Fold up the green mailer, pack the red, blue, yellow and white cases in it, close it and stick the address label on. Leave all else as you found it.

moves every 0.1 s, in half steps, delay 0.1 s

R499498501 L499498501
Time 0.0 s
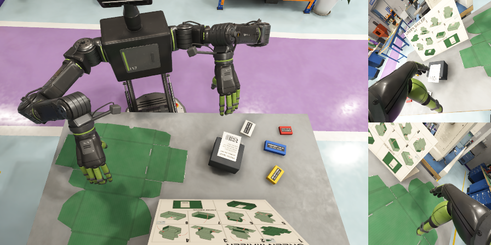C562 R437667298499600500526501403096t515488623i521606624m504606625r487607622l472604602e370657345 L534654355500600500474500597096t515512623i521394624m504394625r487393622l472396602e577641426

R500498503
R507498504502500493500
R518498507504500485500e496504501
R530496510509500475500e490498504
R541490513513500462500e491504503
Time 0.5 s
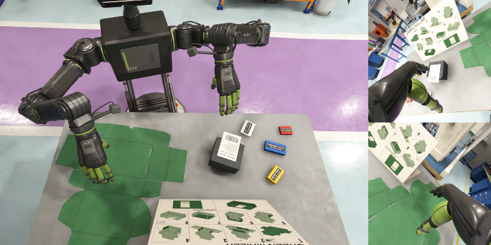C562 R441667299507600503526501403096t515488623i521606624m504606625r487607622l472604602e369657345 L534654355500600500474500597096t515512623i521394624m504394625r487393622l472396602e577641425

R549484519518500452500e491508503
R558476525525502442500e486506505
R560462531533504434500e486508505
R560442533541508427500e484506507
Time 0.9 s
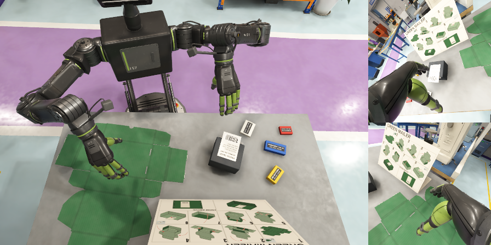C562 R452664303538591515526506404096t515488623i521606624m504606625r487607622l472604602e367658346 L534655355500600500474500596096t515512623i521394624m504394625r487393622l472396602e577641426

R555424533551510420500e479506510
R543406527561512416500e477510511
R525386517568512412500e479510510 Le499498499
R504374504576512409500e477510511 Le500502500
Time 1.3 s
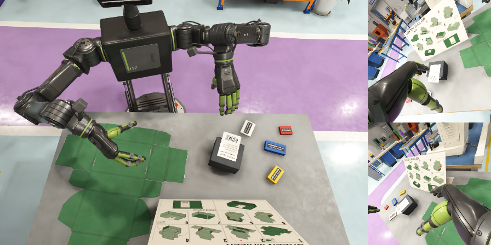C562 R466646310582544537527526407096t515488623i521606624m504606625r487607622l472604602e363660348 L534654355500600500474500597096t515512623i521394624m504394625r487393622l472396602e577641426

R482370487583512408500e477510508
R457370470588510409500e477510511
R433382451589508411500e477508511
R416398434590506412500e479510512
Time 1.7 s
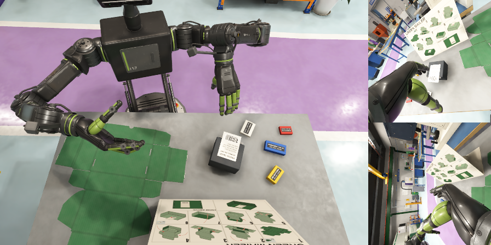C562 R464615307587461529547553429096t515488623i521606624m504606625r487607622l472604602e358662350 L534655355500600500474500597096t515512623i521394624m504394625r487393622l472396602e577641426

R405418425587504415500e479510512
R398442421583502419500
R396468419577502425500
R401486427569502430500
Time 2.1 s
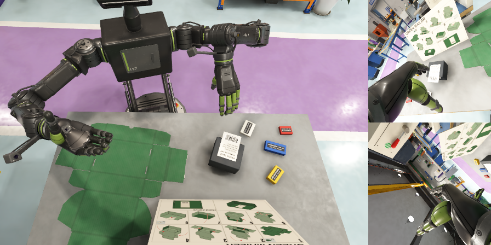C562 R442596289544412481579548462096t515488623i521606624m504606625r487607622l472604602e354663353 L534655355500600500474500597096t515512623i521394624m504394625r487393622l472396602e577641425

R410502437557502439500
R424510445549502447500
R438516457542502457500
R455516471532500466500
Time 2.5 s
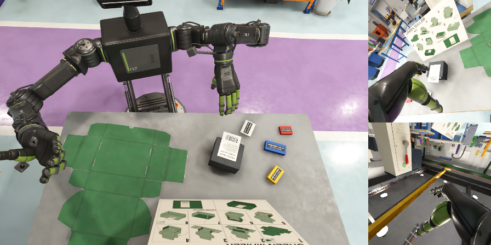C562 R421596272502420440595519477096t515488623i521606624m504606625r487607622l472604602e351664355 L534654355500600500474500597096t515512623i521394624m504394625r487393622l472396602e577641425

R469512483520500478500
R485506493510502487500 L500498503
R496500499
R501498501500500500500
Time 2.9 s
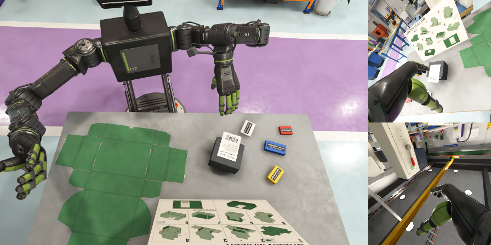C562 R413600266488432428597505478096t515488623i521606624m504606625r487607622l472604602e349664356 L534654355500600500474500597096t515512623i521394624m504394625r487393622l472396602e577641425

R500496503
hold
hold
R499496501501498499500
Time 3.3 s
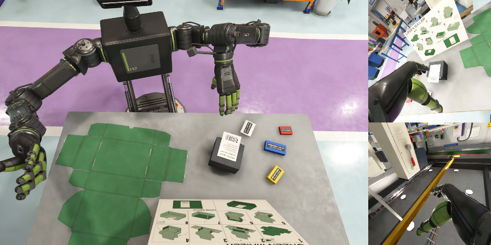C562 R413599266487432427597505478096t515488623i521606624m504606625r487607622l472604602e350664356 L534654355500600500474500597096t515512623i521394624m504394625r487393622l472396602e577641425

R494494500506496492500
R489492500510496485500
R482490498514492478500e499498501
R475494494523490469500e500500500
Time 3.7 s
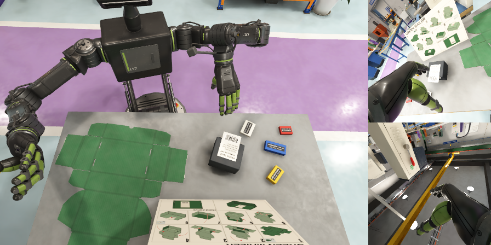C562 R412599266485436424598500480096t515488623i521606624m504606625r487607622l472604602e349663356 L534654355500600500474500597096t515512623i521394624m504394625r487393622l472396602e577641425

R465508484533490459500e499502501
R455528477546492450500e493496504
R445552470557494439500
R444574471567494432500
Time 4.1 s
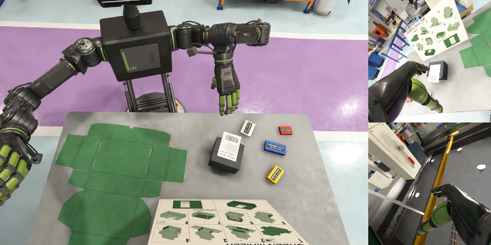C562 R404603261475464410595475484096t515488623i521606624m504606625r487607622l472604602e348663356 L534655355500600500474500596096t515512623i521394624m504394625r487393622l472396602e577641426

R449588480573496426500
R460598494576498426500
R472608508580500428500e486496511
R476620524583506430500e484496513
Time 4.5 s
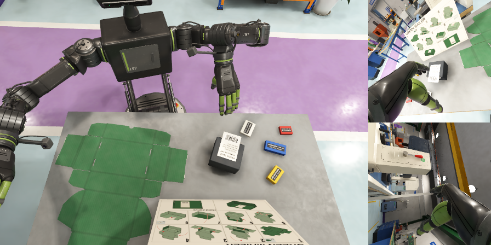C562 R392628257478539411568440457096t515488623i521606624m504606625r487607622l472604602e345664359 L534654355500600500474500597096t515512623i521394624m504394625r487393622l472396602e577641425

R466632533583520439500e483508517
R454636539578532454500e486510514
R448624545570540466500
R451610550561542474500
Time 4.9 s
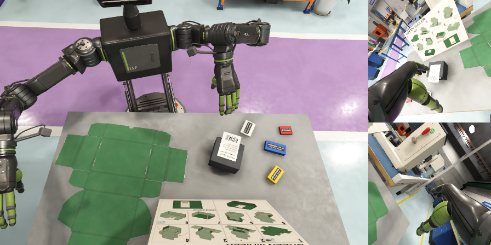C562 R385656265492584447536453419096t515488623i521606624m504606625r487607622l472604602e342665362 L534654355500600500474500597096t515512623i521394624m504394625r487393622l472396602e577641426

R457590553553538479500
R463568550544534485500
R471550542534530489500
R480534531524522493500
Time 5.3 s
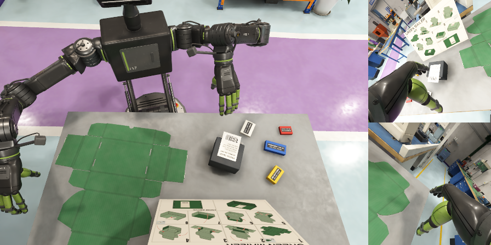C562 R375679279498599490500490400096t515488623i521606624m504606625r487607622l472604602e339667366 L534654355500600500474500597096t515512623i521394624m504394625r487393622l472396602e577641426

R488520520516512496500
R496508510507506499500
hold
hold
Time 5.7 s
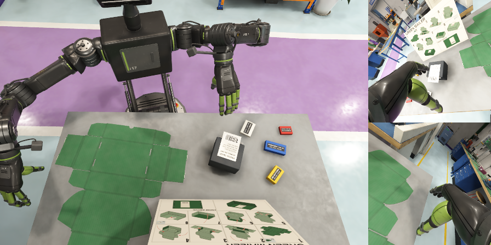C562 R372683282501600500491500400096t515488623i521606624m504606625r487607622l472604602e339667366 L534654355500600500474500597096t515512623i521394624m504394625r487393622l472396602e577641426

hold
R500496503
hold
R500494506
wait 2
